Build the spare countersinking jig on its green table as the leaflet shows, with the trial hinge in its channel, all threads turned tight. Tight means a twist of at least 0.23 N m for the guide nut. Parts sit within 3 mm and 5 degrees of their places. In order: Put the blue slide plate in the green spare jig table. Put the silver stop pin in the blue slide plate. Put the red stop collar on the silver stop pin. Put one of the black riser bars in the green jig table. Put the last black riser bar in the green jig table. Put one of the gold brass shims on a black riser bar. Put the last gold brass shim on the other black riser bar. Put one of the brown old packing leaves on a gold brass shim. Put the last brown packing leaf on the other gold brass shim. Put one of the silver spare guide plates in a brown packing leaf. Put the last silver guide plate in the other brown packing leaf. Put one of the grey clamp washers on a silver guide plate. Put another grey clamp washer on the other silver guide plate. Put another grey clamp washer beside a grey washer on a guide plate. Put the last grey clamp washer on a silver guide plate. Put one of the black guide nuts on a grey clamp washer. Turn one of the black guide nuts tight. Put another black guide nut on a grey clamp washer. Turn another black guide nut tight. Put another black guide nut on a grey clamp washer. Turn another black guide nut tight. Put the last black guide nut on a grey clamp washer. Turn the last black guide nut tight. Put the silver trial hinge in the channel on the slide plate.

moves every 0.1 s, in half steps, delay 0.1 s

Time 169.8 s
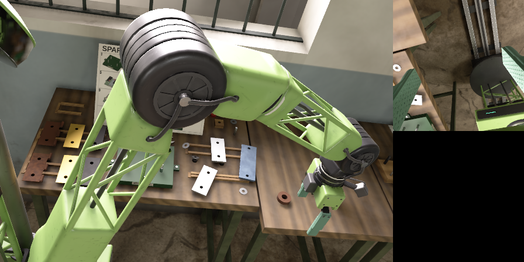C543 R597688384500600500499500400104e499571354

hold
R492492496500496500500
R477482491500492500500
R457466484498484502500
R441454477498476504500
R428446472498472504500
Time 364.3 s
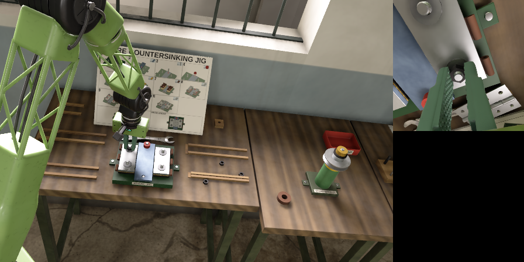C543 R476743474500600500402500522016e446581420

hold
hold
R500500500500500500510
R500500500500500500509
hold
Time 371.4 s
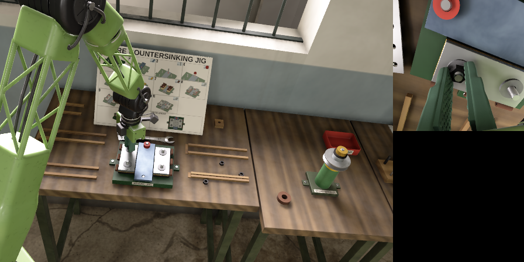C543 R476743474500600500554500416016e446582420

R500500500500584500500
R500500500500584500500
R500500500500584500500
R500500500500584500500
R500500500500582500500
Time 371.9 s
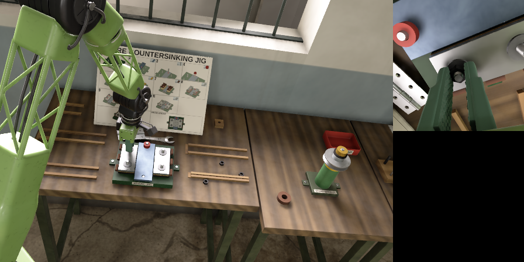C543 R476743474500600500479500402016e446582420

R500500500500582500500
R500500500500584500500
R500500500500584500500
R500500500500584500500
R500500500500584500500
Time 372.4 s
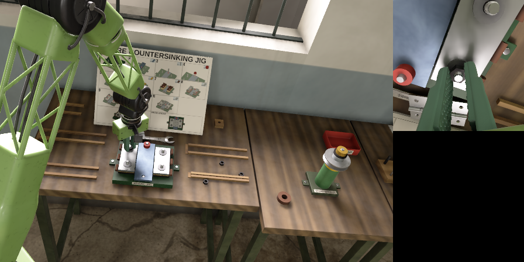C543 R476743474500600500417500445016e446582420

R500500500500584500500
R500500500500584500500
R500500500500582500500
R500500500500556500500
hold
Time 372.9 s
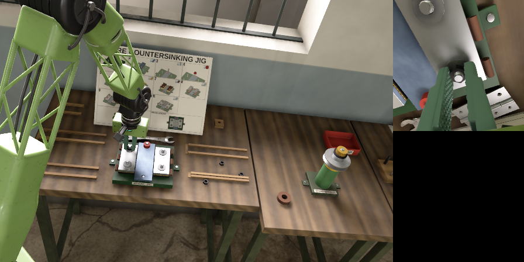C543 R476743474500600500402500519016e446582420

R500500500500504500500
hold
R500500500500500500510
R500500500500500500509
hold
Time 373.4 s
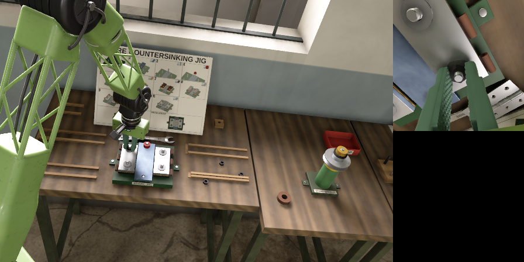C543 R476743474500600500404500529022e446582420

hold
R500500500500496500500
R500500500500472500500
R500500500500440500500
R500500500500420500500
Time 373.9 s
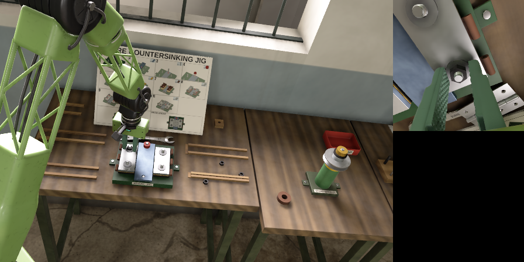C543 R476743474500600500401500515025e446582420

R500500500500416500500
R500500500500416500500
R500500500500416500500
R500500500500416500500
R500500500500416500500
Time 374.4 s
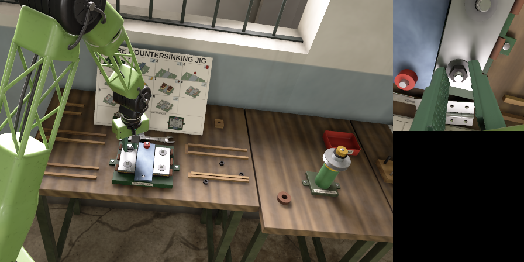C543 R476743474500600500419500441025e446582420

R500500500500416500500
R500500500500416500500
R500500500500416500500
R500500500500416500500
R500500500500418500500
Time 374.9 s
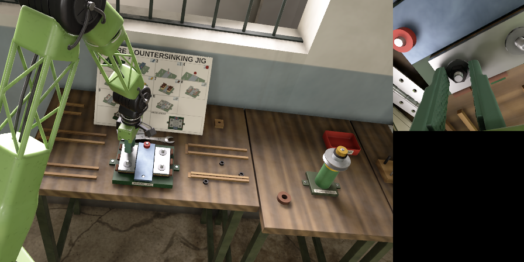C543 R476743474500600500484500401025e446582420

R500500500500418500500
R500500500500416500500
R500500500500416500500
R500500500500416500500
R500500500500416500500
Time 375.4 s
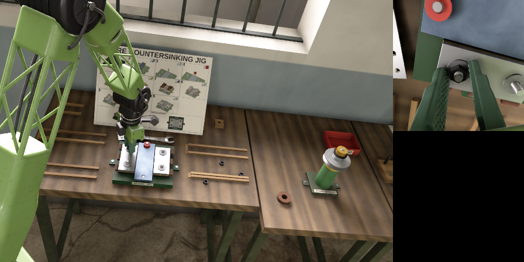C543 R476743474500600500558500418025e446582420

R500500500500416500500
R500500500500416500500
R500500500500416500500
R500500500500416500500
R500500500500416500500
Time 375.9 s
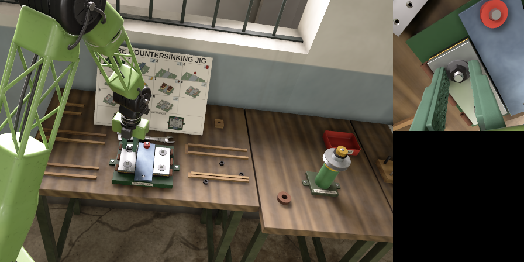C543 R476743474500600500598500483025e446582420

R500500500500416500500
R500500500500416500500
R500500500500416500500
R500500500500416498500
R500500500500416498500
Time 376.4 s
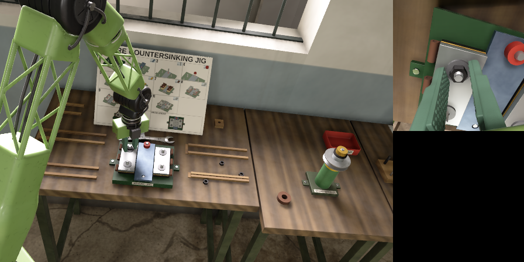C543 R476743474500600500582500557025e446582420

R500500500500418500500
R502500500500418500500
R500500500500416500500
R500500500500416500500
R500500500500416500500
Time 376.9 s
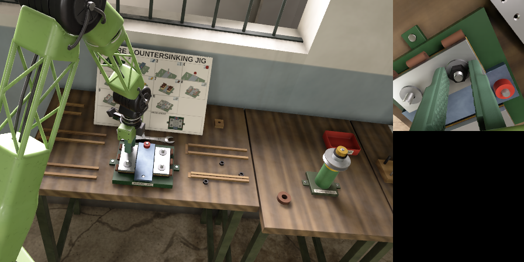C543 R476743474500600500519500598025e446582420

R500500500500426500500
R500500500500458500500
hold
R500500500500498500500
hold
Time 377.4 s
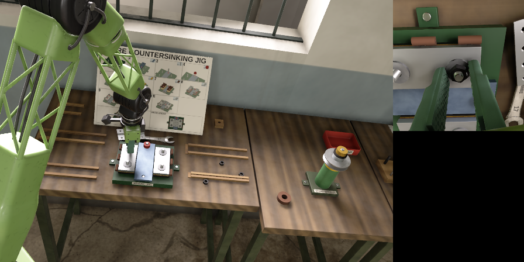C543 R476743474500600500476500597025e446582420

hold
R500500500500502500475
hold
R500500500500500500500
hold
hold
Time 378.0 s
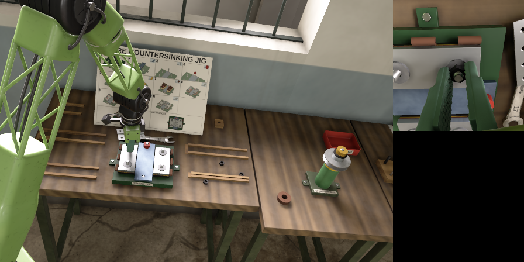C543 R476743474500600500477500597016e446582420

hold
R500500500500510500500
R500500500500542500500
R500500500500570500500
R500500500500582500500
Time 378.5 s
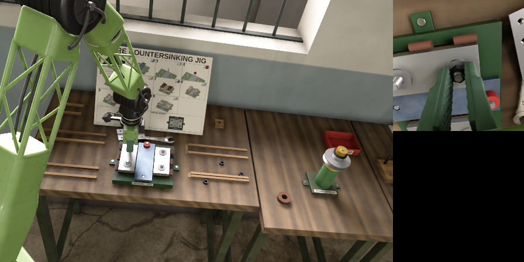C543 R476743474500600500497500600016e446582420

R500500500500582500500
R500500500500582500500
R500500500500584500500
R500500500500584500500
R500500500500584500500
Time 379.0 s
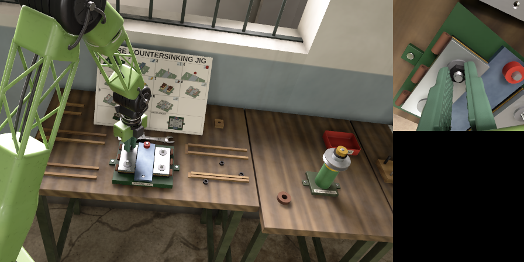C543 R476743474500600500568500574016e446582420

R500500500500584500500
R500500500500584500500
R500500500500584500500
R500500500500584500500
R500500500500584500500
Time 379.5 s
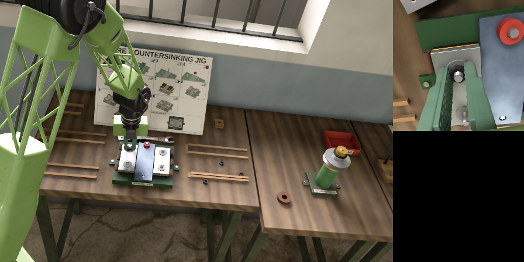C543 R476743474500600500600500505016e446582420

R500500500500582500500
R500500500500582500500
R500500500500584500500
R500500500500584500500
R500500500500584500500
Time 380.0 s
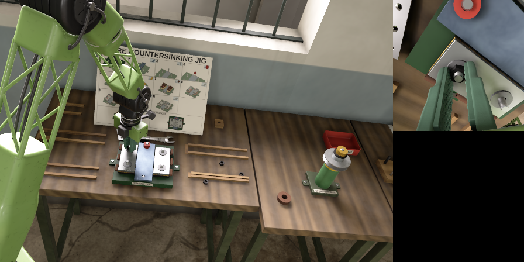C543 R475743474500600500575500434016e446582421

R500500500500584500500
R500500500500584500500
R500500500500584500500
R502500500500584500500
R502500500500582500500
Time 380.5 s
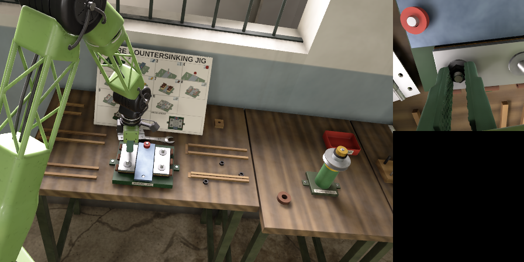C543 R475743474500600500499500400016e446582421

R500500500500582500500
R500500500500584500500
R500500500500584500500
R502500500500584500500
R502500500500584500500
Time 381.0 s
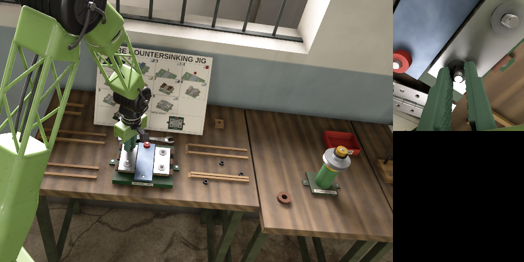C543 R475743474500600500435500424016e446582421

R500500500500582500500
R500500500500572500500
R500500500500558500500
R500500500500550500500
R500500500500548500500
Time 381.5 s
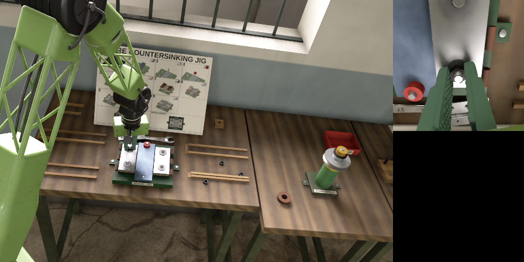C543 R476744474500600500402500478016e446582421

R500500500500548500500
R500500500500548500500
R500500500500534500500
hold
hold
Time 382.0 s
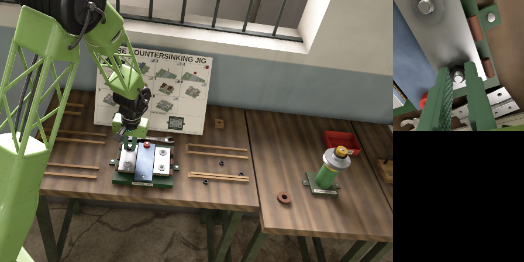C543 R476744474500600500401500512016e446582421

R500500500500504500510
R500500500500504500508
hold
hold
hold
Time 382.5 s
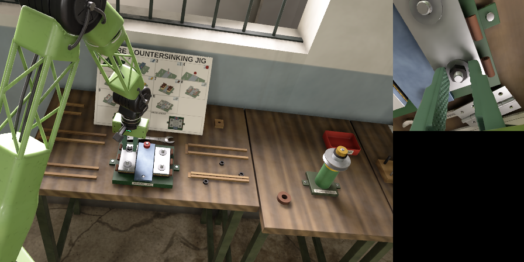C543 R476743474500600500401500514024e446582420

R504484498
R508466496
R522464491500488500500
R539476488498470500500
R549484483498450500500
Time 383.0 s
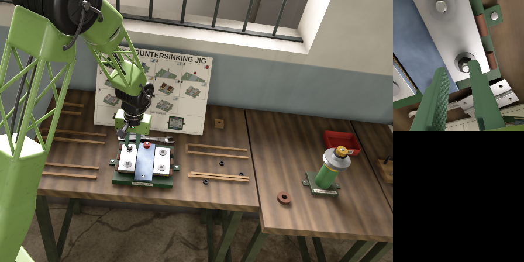C543 R479738473500600500400500508024e445579416

R549486481500436500500
R551492481500430500500
R553498479500428500500
R555500479500428500500
R555500479500428500500
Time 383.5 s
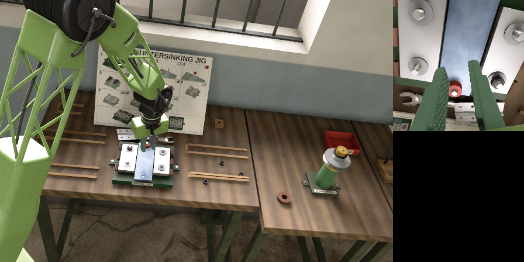C543 R493735468500600500414500450024e452579412

R557500481500428500500
R557500481500426498500
R555500479500426498500
R555500479500428500500
R557500479500428500500
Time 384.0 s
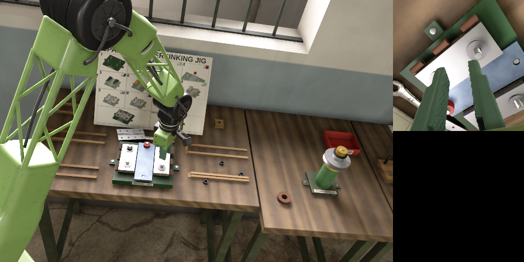C543 R508735462500600500464500407024e460581409

R555500481500428500500
R555500479500428498500
R557500479500428498500
R555500479500428500500
R553502481500428500500
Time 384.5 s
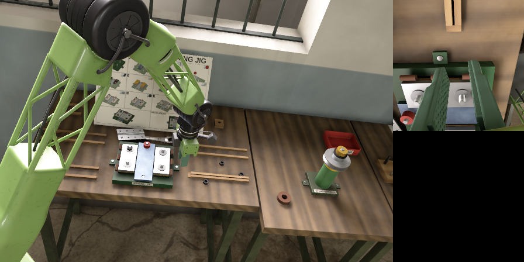C543 R523735457500600500530500405024e468583406

R553500481500426498500
R553500481500426498500
R551500481500426500500
R547500483498426500500
R539500486500422498500
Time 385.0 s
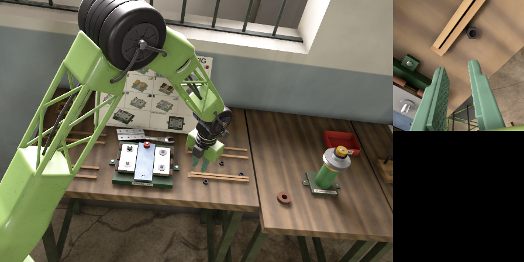C543 R537735452499600500583501445024e476585404

R531500490500424498500
R525500491500438500500
R518500493500456500500
R512500495500478500500
hold
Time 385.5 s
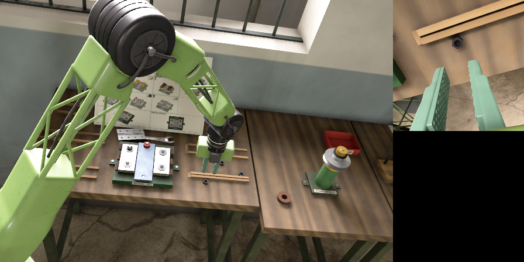C543 R544735450500600500600500497024e481587403

hold
hold
R498518504500500500503
R498540508
R501560512
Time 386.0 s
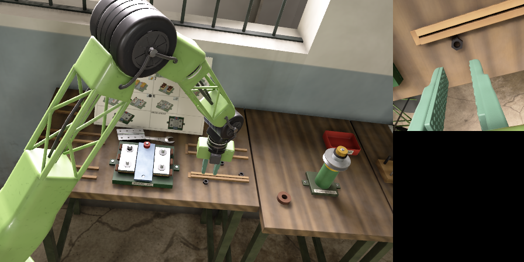C543 R544738450500600500600500498027e481588403

R501566510
R500562508
R500546502
R500528500
R500516500
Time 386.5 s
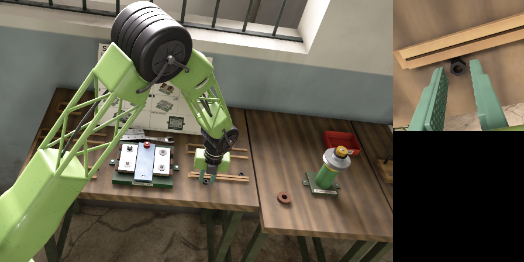C543 R544752452500600500600500498027e489595411

R500508500
R500504500
hold
hold
R500500500500502500479
hold
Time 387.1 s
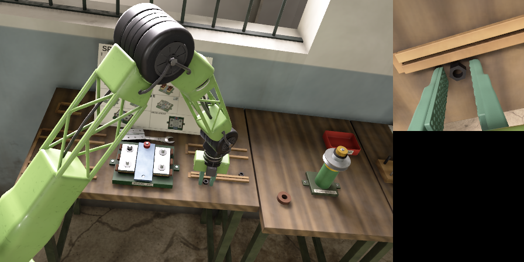C543 R544754452500600500600500497027e491596412

R500500500500500500500
hold
hold
hold
R500498500
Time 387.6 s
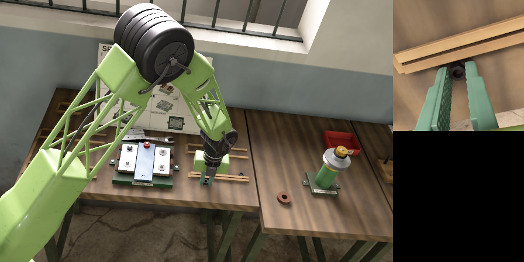C543 R544754452500600500600500497018e491596412

R500482500
R500460500
R498432500
R496418504500498500500
R483432511500484500500
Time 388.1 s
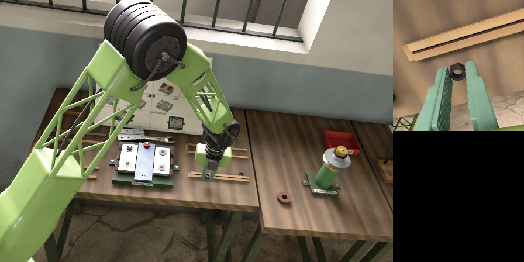C543 R544744452500600500600500497018e486592408

R469458518500466500500
R459474524500448500500
R457478525500432500500
R455488527500424500500
R452496529500424500500
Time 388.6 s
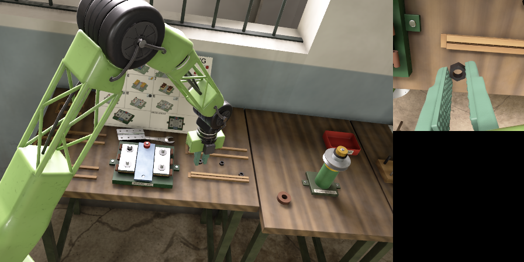C543 R535734457500600500592500540018e475586406

R448498529500424500500
R448500531500424500500
R450500531500424500500
R450500529500424500500
R452500529500424500500
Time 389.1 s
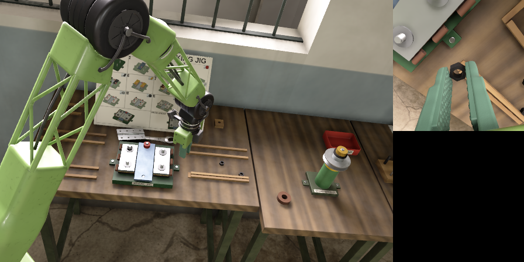C543 R521733465501600500543500590018e468584410

R454502529500424502500
R455500527498424502500
R459500524500424500500
R467500520500424500500
R475500513500428500500
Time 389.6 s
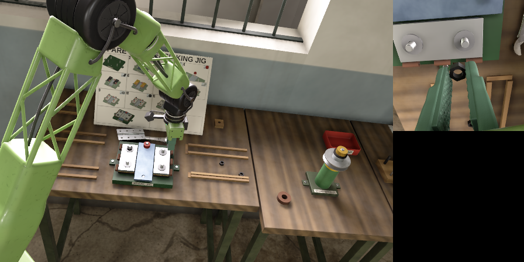C543 R509733472500600500474500597018e461583413

R481500511500440500500
R484500509500456500500
R490500507500476500500
hold
hold
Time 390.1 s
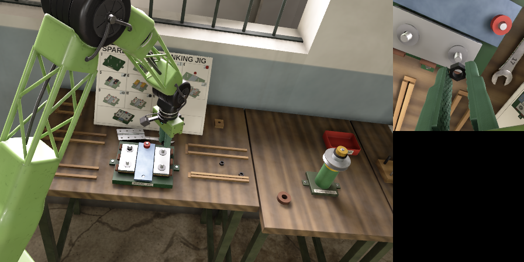C543 R505733474501600500437501578018e458583415

hold
R500512500
R500526500
R502530500
R500526500
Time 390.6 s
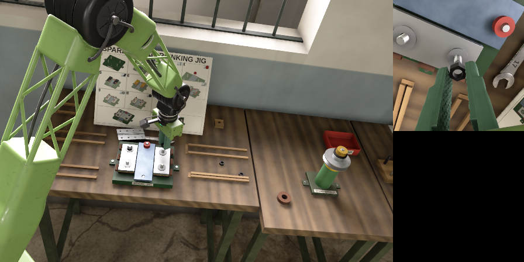C543 R505737474501600500438501578018e459584416

R500518500
R500514500
R500510498
R500510500
R500510500
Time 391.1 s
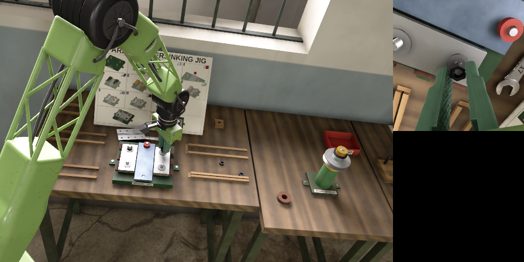C543 R505741474501600500438501578018e462586419

R500508500
R500506500
hold
hold
R500506500500500500510
R500506500500500500507
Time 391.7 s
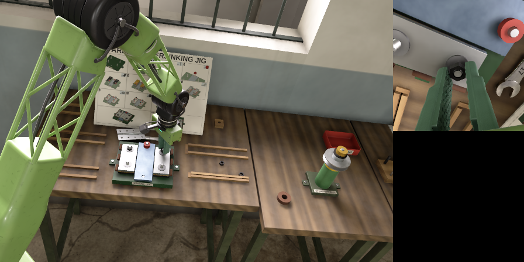C543 R505742474501600500438500578018e462586420

hold
hold
R500498498500518500500
R498496498500552500500
R496494498500560502500
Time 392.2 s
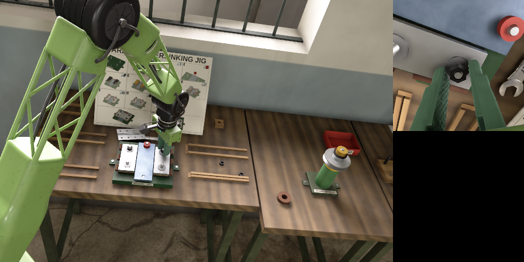C543 R505742474501600500446500584025e462586420

R498498498500536502500
hold
R500500500
hold
R500500500500500498475
hold
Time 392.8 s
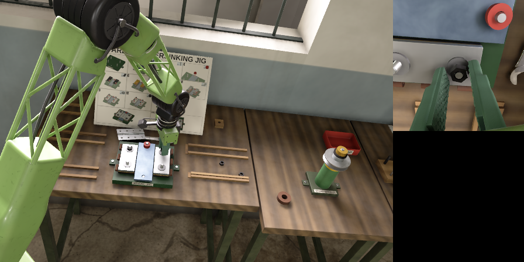C543 R505742474500600500467500594025e462586419

hold
hold
hold
hold
R500500500500514500500
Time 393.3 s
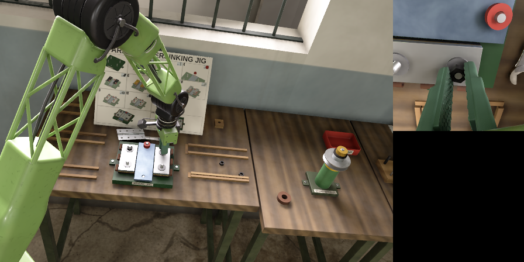C543 R505742474500600500467500594016e462586419

R500500500500546500500
R500502500500572500500
R500502500500582500500
R500502500500584500500
R500502500500584500500
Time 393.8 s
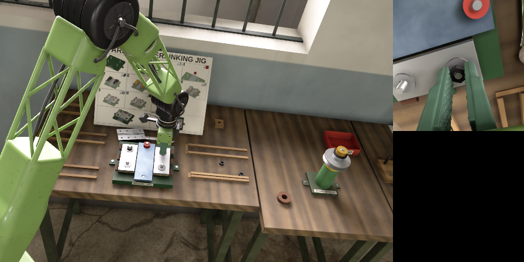C543 R505742474500600500511500599016e462586419

R500502500502584500500
R500502500502582500500
R500502500500582500500
R500502500500584500500
R500502500500584500500
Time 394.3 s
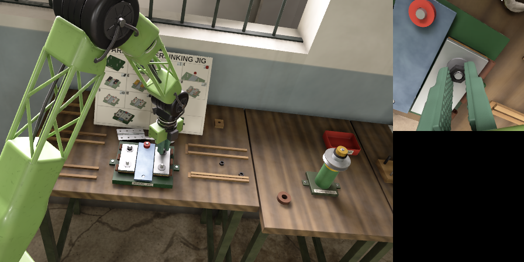C543 R505742474500600500578500563016e462586419

R500502500500582500500
R500502500500582500500
R500502500500584500500
R500502500500584500500
R500502500500582500500
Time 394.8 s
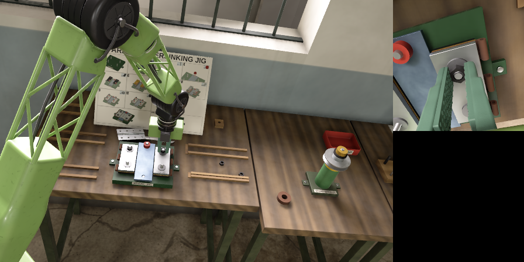C543 R505742474500600500600500491016e462586419

R500502500500582500500
R500502500500584500500
R500502500500584500500
R500502500500582500500
R502502500500582500500
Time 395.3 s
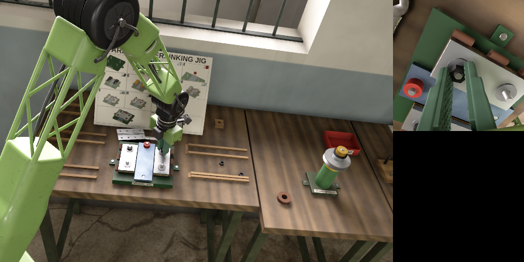C543 R504742474500600500565500424016e462586420

R502502500500584500500
R502500500500584500500
R500500500500582500500
R500500500500582498500
R502500500500584498500
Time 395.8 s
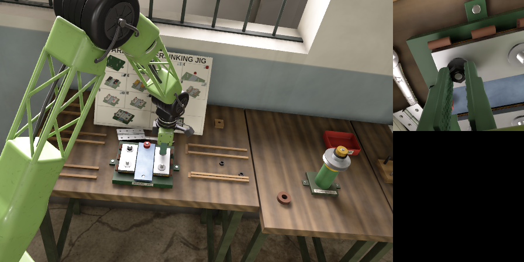C543 R504742474500600500494500400016e462586419

R502500500500584500500
R502500500500582500500
R502500500500582500500
R500500500500584500500
R500500500500584500500
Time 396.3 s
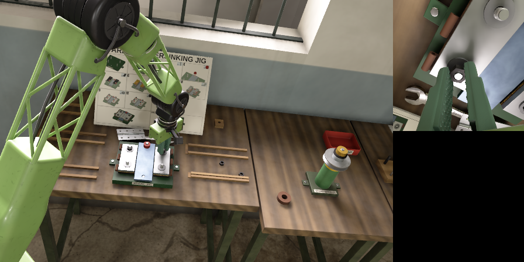C543 R504742474500600500426500433016e462586420

R500500500500582500500
R502500498500582500500
R502500498500582500500
R500500498500584500500
R500500500500582500500
